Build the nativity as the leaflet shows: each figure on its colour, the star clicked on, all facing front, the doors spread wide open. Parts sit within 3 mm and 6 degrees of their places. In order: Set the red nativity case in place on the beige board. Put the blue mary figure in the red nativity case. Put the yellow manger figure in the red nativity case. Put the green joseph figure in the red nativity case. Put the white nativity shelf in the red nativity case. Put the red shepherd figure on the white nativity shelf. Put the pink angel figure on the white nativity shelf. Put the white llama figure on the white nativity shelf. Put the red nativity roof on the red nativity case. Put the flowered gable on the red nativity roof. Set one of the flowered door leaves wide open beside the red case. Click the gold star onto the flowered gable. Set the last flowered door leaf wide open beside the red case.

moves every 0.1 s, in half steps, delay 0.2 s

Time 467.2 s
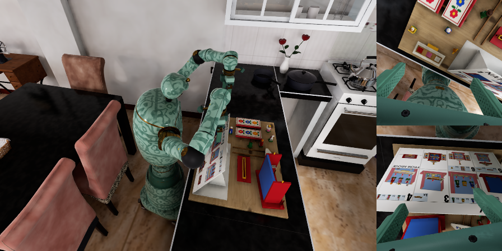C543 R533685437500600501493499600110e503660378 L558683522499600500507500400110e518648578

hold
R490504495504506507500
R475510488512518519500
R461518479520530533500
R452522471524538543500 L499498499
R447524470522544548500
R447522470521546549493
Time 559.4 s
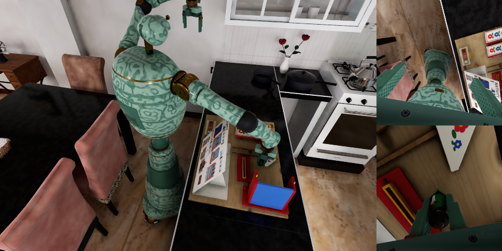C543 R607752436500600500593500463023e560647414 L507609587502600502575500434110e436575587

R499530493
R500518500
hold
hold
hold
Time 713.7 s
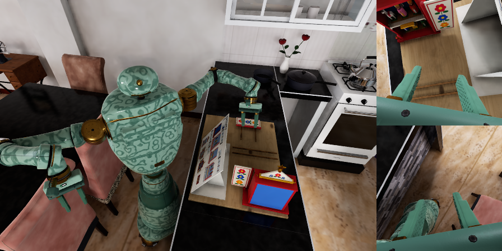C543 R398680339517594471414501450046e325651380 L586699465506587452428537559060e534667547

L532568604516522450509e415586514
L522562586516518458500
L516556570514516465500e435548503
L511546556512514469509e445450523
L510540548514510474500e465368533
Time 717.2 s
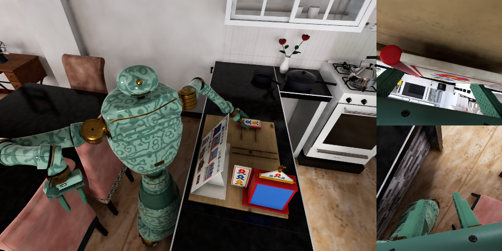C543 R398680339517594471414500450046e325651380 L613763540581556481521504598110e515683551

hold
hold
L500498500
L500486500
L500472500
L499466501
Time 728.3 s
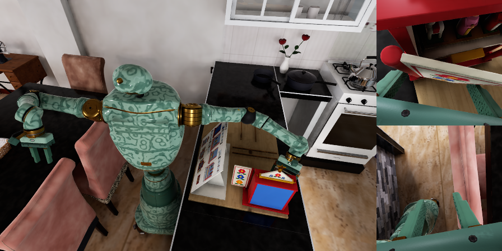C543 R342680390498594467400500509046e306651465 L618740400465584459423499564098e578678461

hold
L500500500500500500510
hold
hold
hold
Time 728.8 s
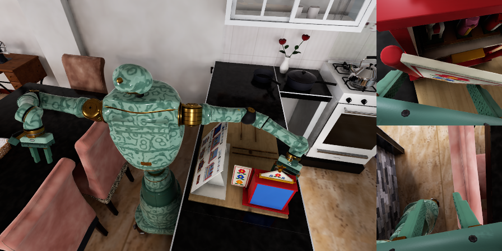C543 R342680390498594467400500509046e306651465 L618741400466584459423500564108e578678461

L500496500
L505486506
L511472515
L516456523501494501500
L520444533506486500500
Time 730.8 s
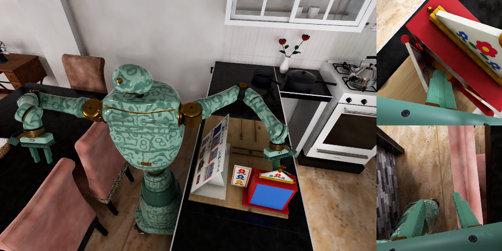C543 R342680390498594467400500509046e306651465 L607720400510593465404500472000e571654484

hold
hold
L501500501
hold
L505500509
L512500516500498500500
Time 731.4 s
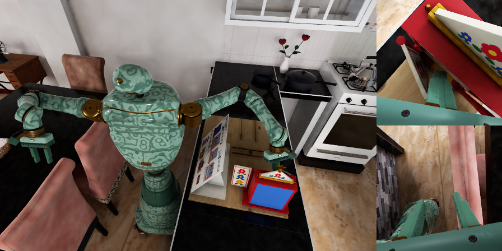C543 R342680390498594467400500509046e306651465 L607722399510593465404500472000e571655483

L522500526500496500500
L531502534500494500500
L540500537500494500500
L548500534500492500500e495514510
L554500529500490500500
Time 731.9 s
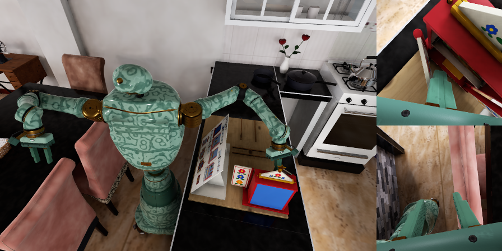C543 R342680390498594467400501509046e306651465 L614722406511593465405500469000e570655486

L561500522500488500500
L565500511500488500500
L565500500501490499500
L561500487501490499500
L559500475499490499500
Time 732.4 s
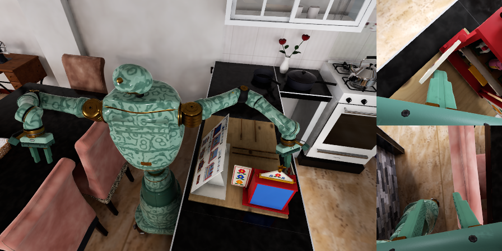C543 R342680390498594467400501509046e306651465 L630722411514593466408499460000e573658481

L551500467499490499500
L541500462501490499500
L531498460501490499500
L523498463500492497500
L514500468499494499500
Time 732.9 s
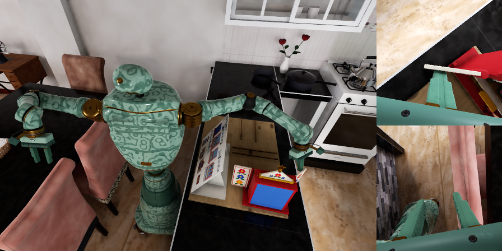C543 R342680390498594467400501509046e306651465 L642722402517593468412499452000e578660467

L510500472500494500500
L506498478
L505498485
L502500493499498499500
L501500499
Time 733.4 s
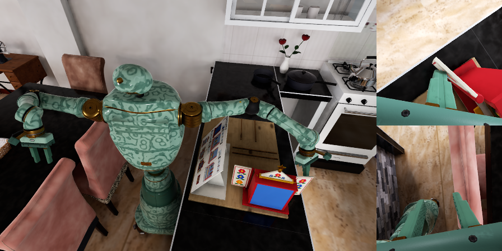C543 R342680389498594467400500509046e306651465 L645722396518593469414499449000e580660460

hold
hold
hold
L500498497500506500500
L500498494500510500500
L500500492500512500500
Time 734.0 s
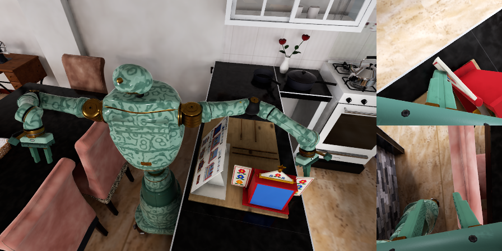C543 R342680390498594467400500509046e306651465 L645722395519593468414500449000e580660459

L499500490500514500500
L500500492500514500500
L500500492500514500500
L500500492500514500500
L499500493500512500500
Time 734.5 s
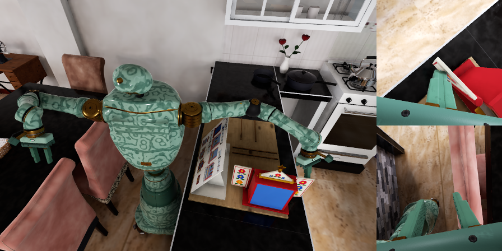C543 R342680390498594467400501509046e306651465 L645722393515593466409499459000e581661456

hold
hold
L500498500
hold
hold
L501500499500504500500
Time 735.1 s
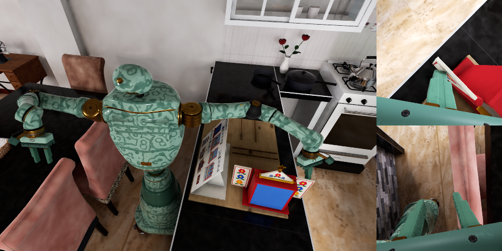C543 R342680390498594467400500509046e306651465 L645722392512593465406499465000e581662455

L500500497500506500500
hold
hold
hold
L499498514500502500500
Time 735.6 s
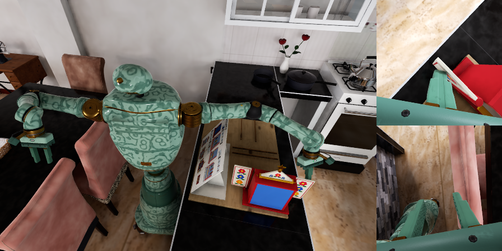C543 R342680390498594467400500509046e306651465 L645722392511593465405499468000e581662454

L493496531500508500500
L470490544500520500500e488506560
L440484550500534500500
L410480548500548500500
L391480544500558500500
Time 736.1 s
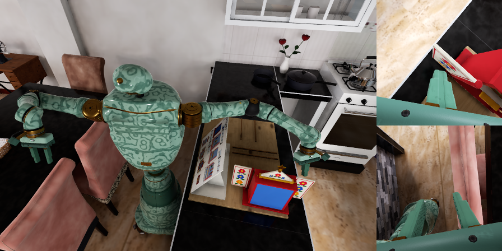C543 R342680390497594467400500509046e306651465 L639720399506593464402499481000e579663465

L380482538500562500500
L376486536501564501500
L374488532501564501500e467504561
L374490529500562503500e470506550
L374492526500562503500e472504543
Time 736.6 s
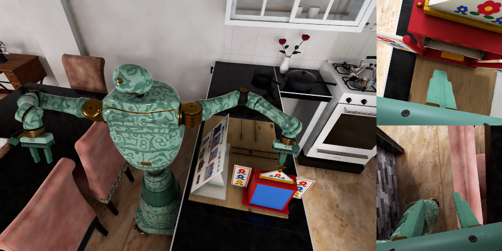C543 R342680390497594467400500509046e306651465 L608716410488593466406501535000e570662486

L374494526501562501500e475500534
L376494522501562501500e479498528
L382498520501558501500e484500521
L406512513500544503500e488504514
L432526506500530503500e496512504
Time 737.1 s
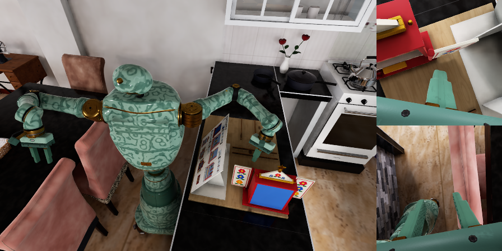C543 R342680390497594467400500509046e306651465 L576715416472593477438500578000e563663495

L459534497e502518496
L480530494501506501500e503518497
L492518497
hold
hold
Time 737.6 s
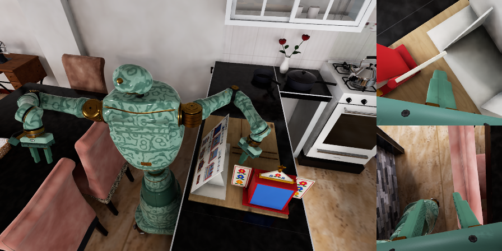C543 R342680390498594467400500509046e306651465 L566721416468593482449499586000e563666495

L500500500
hold
L499500496
L497500491
L498500489
L498498489
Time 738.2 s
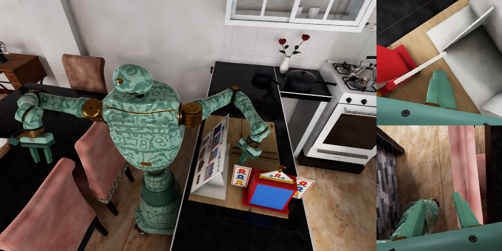C543 R342680390498594467400500509046e306651465 L566722415468593482449499586000e564666495

L496498490
L497500491
L499500496
hold
hold
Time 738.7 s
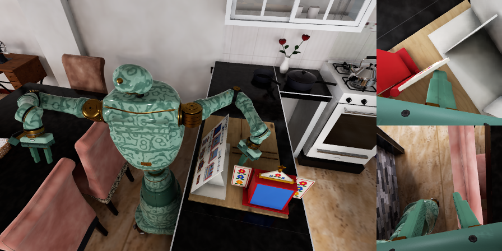C543 R342680390498594467400500509046e306651465 L565722413468593482449499586000e565666493

L505498514
L514494530
L531482542501498501500
L549468550503498500520e482480522
L565456552503500500500e488474514
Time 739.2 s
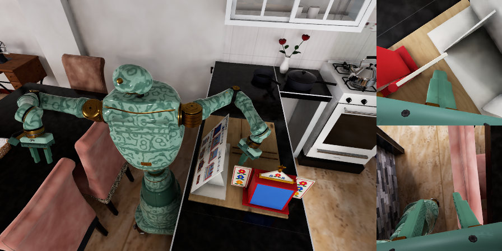C543 R342680390498594467400500509046e306651465 L567721417468593482449499586000e562664496

L574448554503500500540e494468505
L577442551501500501525e499462499
L573444549500500500520e500466497
L562454541497502500500
L546466529496502498500
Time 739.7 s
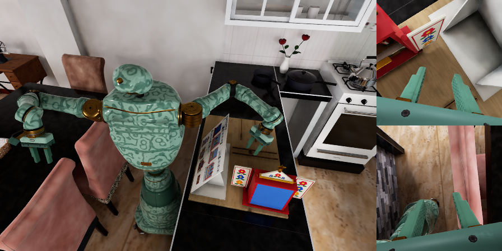C543 R342680390498594467400501509046e306651465 L585708430467593483448497585058e560656498

L525482515
hold
hold
hold
hold
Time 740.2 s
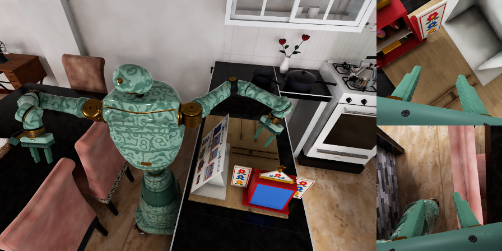C543 R342680390498594467400501509046e306651465 L593702435468593481449499586060e560654498

hold
hold
hold
hold
hold
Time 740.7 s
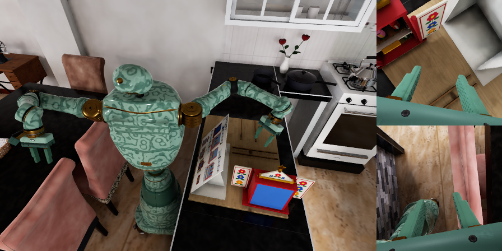C543 R342680390498594467400500509046e306651465 L593702435468593482449499586060e561654498

hold
hold
hold
hold
hold
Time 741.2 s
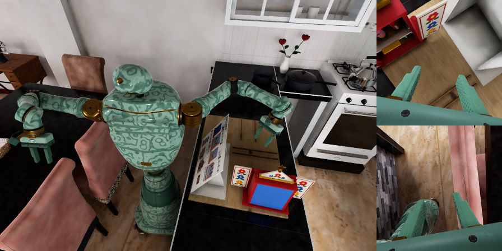C543 R342680390498594467400500509046e306651465 L593702435468593482449499586060e561654498

done
